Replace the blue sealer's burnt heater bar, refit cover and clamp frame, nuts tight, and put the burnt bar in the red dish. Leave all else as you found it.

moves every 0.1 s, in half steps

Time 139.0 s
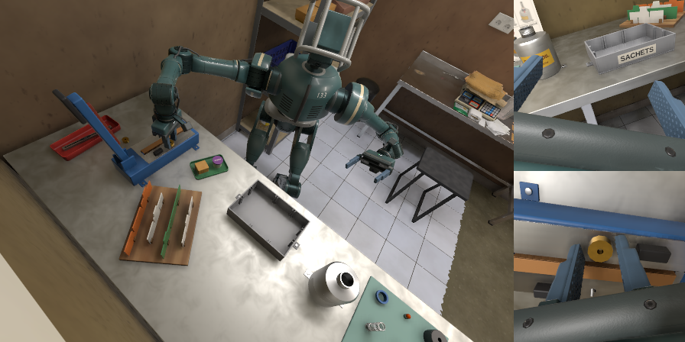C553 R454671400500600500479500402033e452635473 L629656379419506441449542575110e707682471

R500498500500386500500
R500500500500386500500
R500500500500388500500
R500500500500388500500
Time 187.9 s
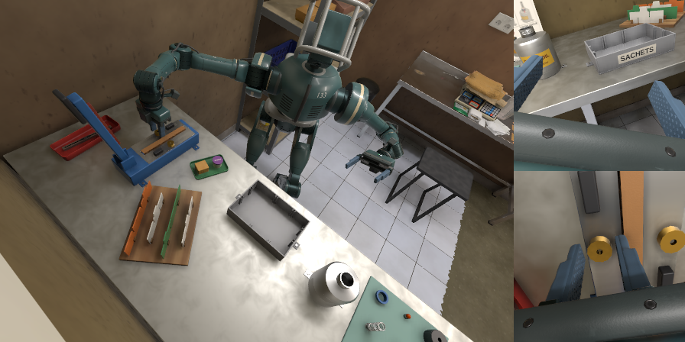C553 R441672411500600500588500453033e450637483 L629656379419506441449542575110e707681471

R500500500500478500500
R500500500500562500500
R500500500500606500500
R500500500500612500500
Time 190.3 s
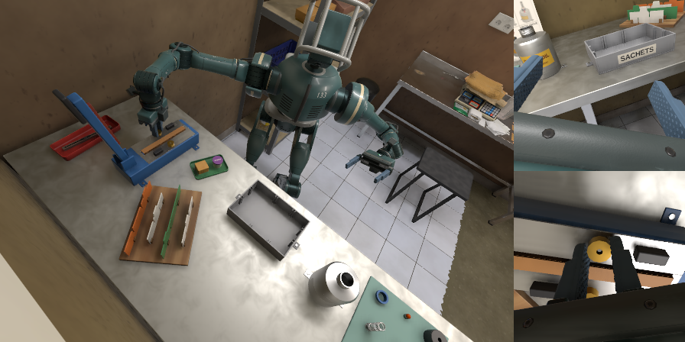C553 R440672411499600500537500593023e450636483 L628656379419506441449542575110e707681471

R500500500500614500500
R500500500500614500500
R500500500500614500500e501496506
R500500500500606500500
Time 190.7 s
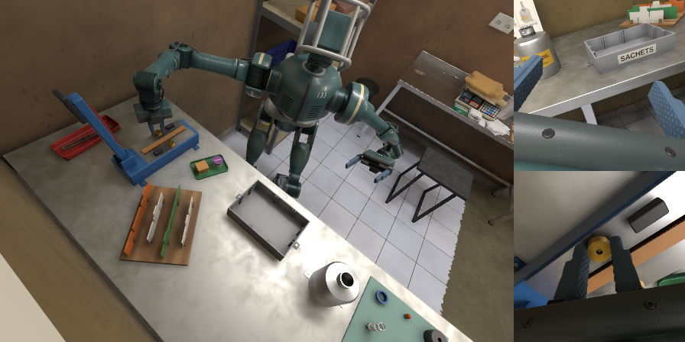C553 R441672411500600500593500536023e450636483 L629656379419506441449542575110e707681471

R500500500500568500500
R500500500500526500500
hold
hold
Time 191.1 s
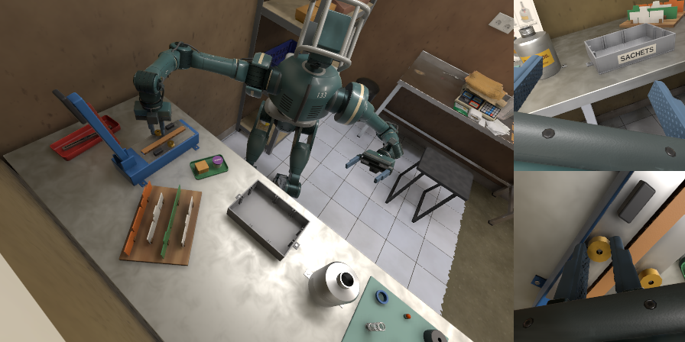C553 R441672411500600500599500516023e450636483 L629656379419506441449542575110e707681471

R500500500500456500510
R500500500500414500500
R500500500500396500500
R500500500500394500500
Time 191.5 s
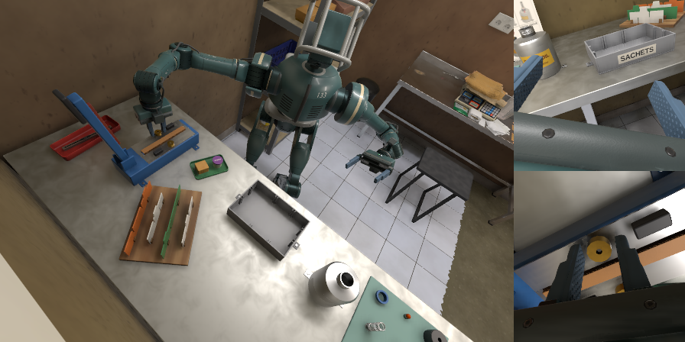C553 R441672411500600500580500561033e450637483 L629656379419506441449542575110e707681471

R500500500500394500500e501498504
R500500500500394500500
R500498500500394500500
R500500500500394500500
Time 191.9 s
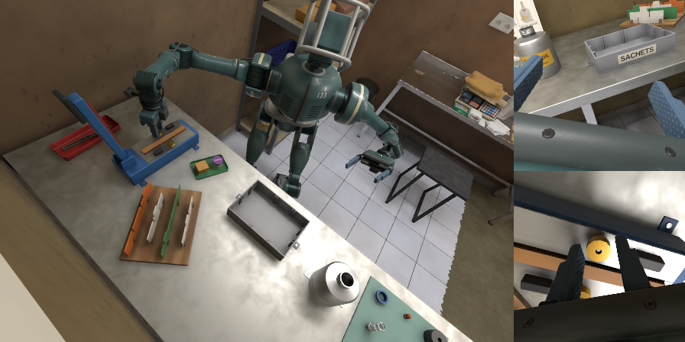C553 R441672411500600500504500600033e450636483 L629656379419506441448542575110e707681471

R500500500500396500500
R500500500500396500500
R500500500500394500500e501496504
R500500500500394500500
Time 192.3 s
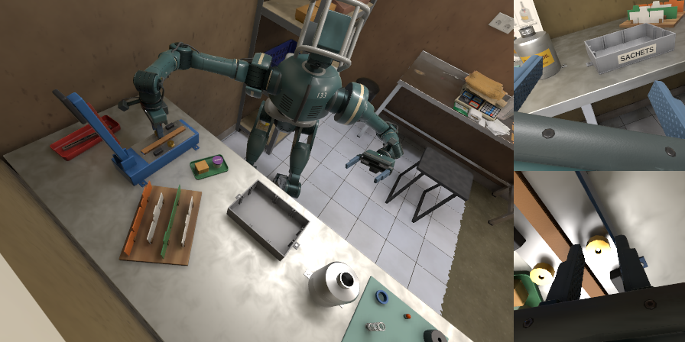C553 R441672411500600500434499575033e450637483 L629656379419506441449542575110e707681471

R500498498500396500500
R500500500500394500500
R500500500500394500500
R500500500500394500500
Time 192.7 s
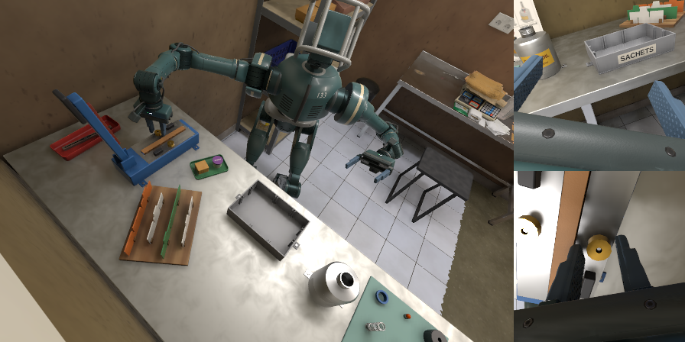C553 R441672411499600500400499507033e450637483 L629656379419506441449542575110e707681471

R500500500500394500500
R500500500500394500500e501496504
R500500500500394500500
R500500500500394500500
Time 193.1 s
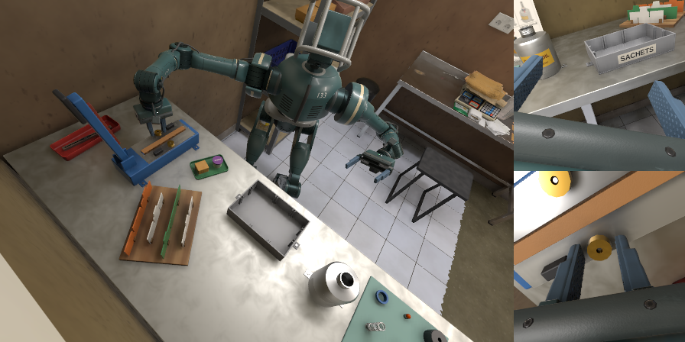C553 R441672411499600500424499435033e450636483 L629656379419506441448542575110e707681471

R500500500500396500500
R500500500500396500500
R500500500500394500500
R500500500500396500500e500498500
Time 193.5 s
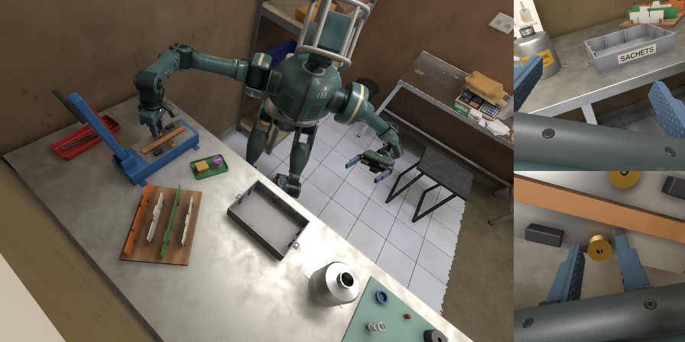C553 R441672411499600500491500400033e450637483 L629656379419506441449542575110e707681471

R500500500500396500500
R500500500500408500467
R500500500502480500500
R500500500500558500500
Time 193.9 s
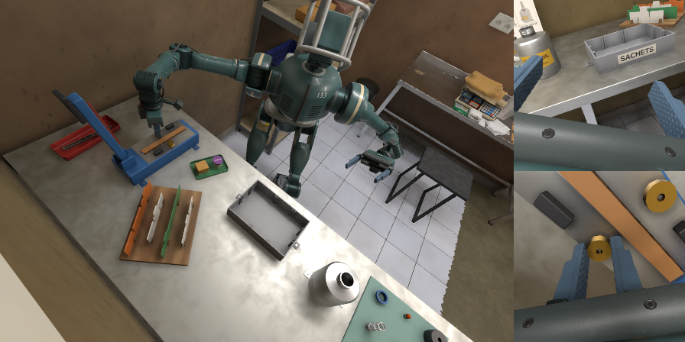C553 R441672411500600500526500404024e450637483 L629656379419506441449542575110e707681471

R500500500500598500500e501496504
R500500500500606500500
R500500500500606500500
R500500500500606500500
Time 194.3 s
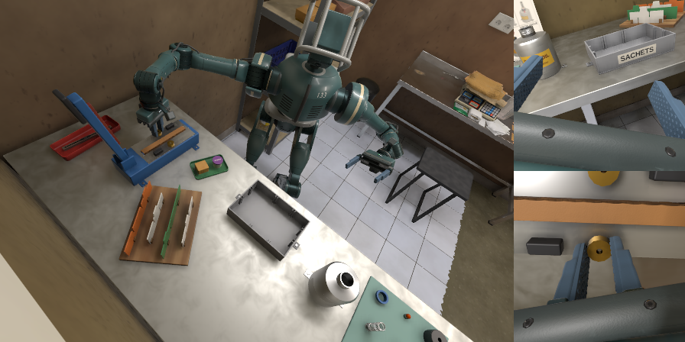C553 R441672411500600500452500412023e450637483 L629656379419506441449542575110e707681471

R500500502500606500500
R500500502500604500500
R500500502500606500500e500494502
R500500502500604500500
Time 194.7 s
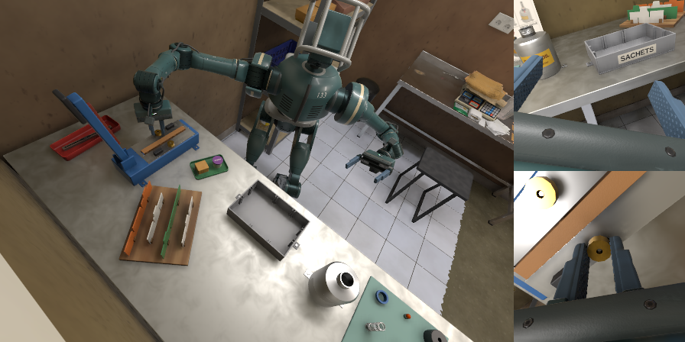C553 R441672411500600500407500462023e450637483 L629656379419506441449542575110e707681471

R500500502500604500500
R500500502500604500500
R500500502500604500500
R500500502500606500500
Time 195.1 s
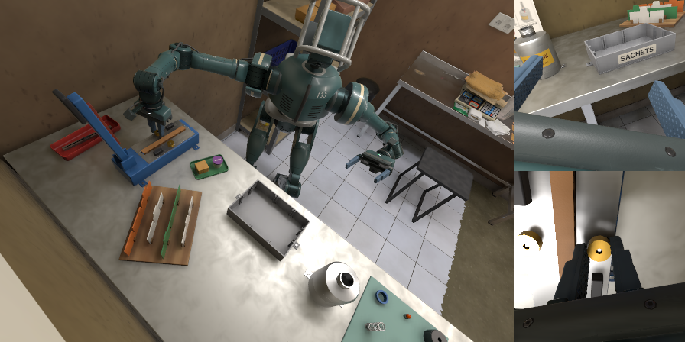C553 R441672411500600500411500546023e450637483 L629656379419506441449542575110e707681471

R500500502500606500500
R500500502500606500500e501496504
R500500502500606500500
R500500502500604500500
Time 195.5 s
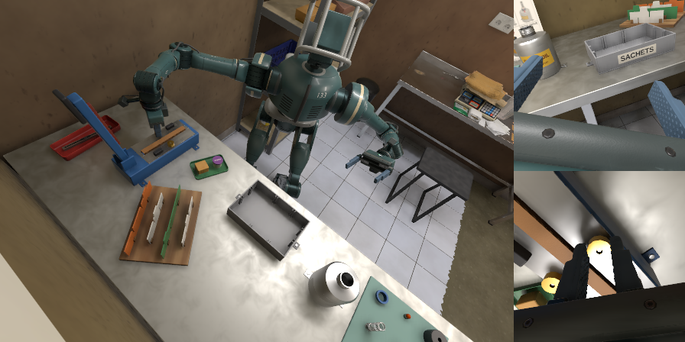C553 R441672411499600500469500595023e450636483 L629656379419506441448542575110e707681471

R500500502500606500500
R500500502500604500500
R500500502500606500500
R500500500500604500500e501496504
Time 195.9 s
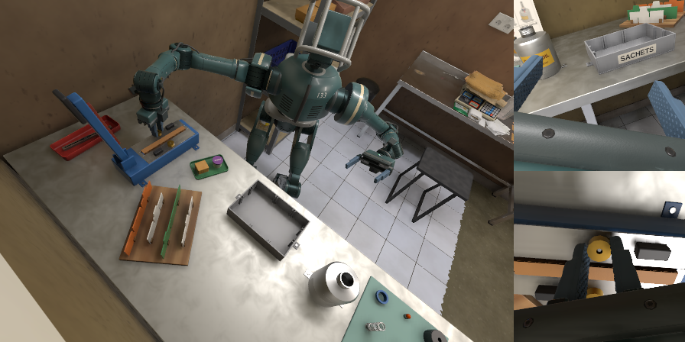C553 R441672411499600500544500590023e450637483 L629656379419506441449542575110e707681471

R500500500500606500500
R500500500500606500500
R500500500500606500500
R500500500500598500500
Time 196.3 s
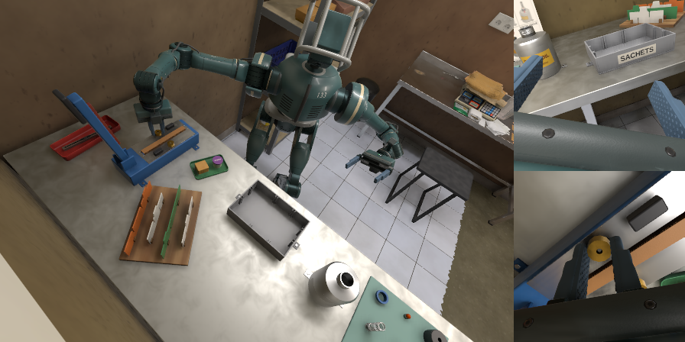C553 R441672411499600500590500543023e450636483 L629656379419506441449542575110e707681471

R500500500500562500500
R500500500500524500500
hold
hold
